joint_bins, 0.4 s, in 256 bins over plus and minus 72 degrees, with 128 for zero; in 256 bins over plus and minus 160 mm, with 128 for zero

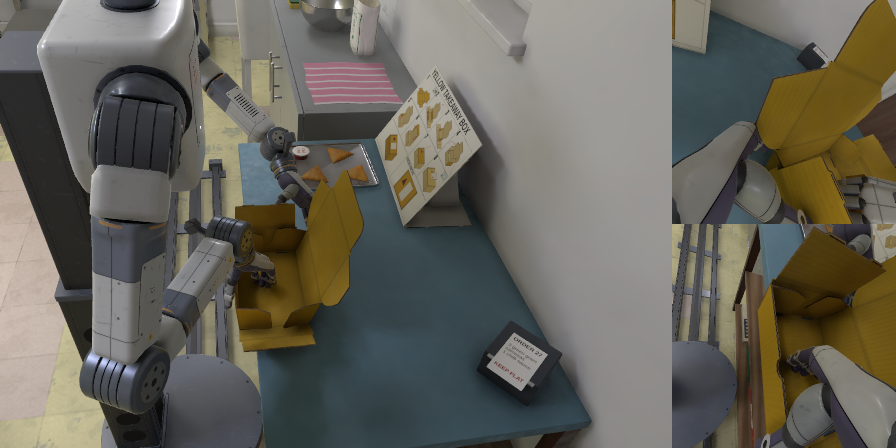R joints -11 25 -59 120 -2 -71 9, 188 -24 832, -14 -22 -97, 58 78 -26, 96, tips 17 -7 123, 21 106 124, 4 106 125, -13 107 122, -27 103 103. L joints -3 54 -45 101 118 -28 -4, 310 131 886, -37 -85 -38, -91 24 34, 96, tips 16 10 123, 21 -106 124, 4 -106 125, -13 -107 121, -29 -105 102. Torso joints 864. Base. Camera 196 -828 1761, 17 73 -67, 99 -15 8

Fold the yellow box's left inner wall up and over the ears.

131 129 127 128 133 127 122 255 127 128 128 128 128 128 128 129 128 128 128 128 128 128 128 108 126 137 138 135 144 111 255 128 126 128 128 128 128 128 128 128 128 128 128 128 128 128 128 128 128 128
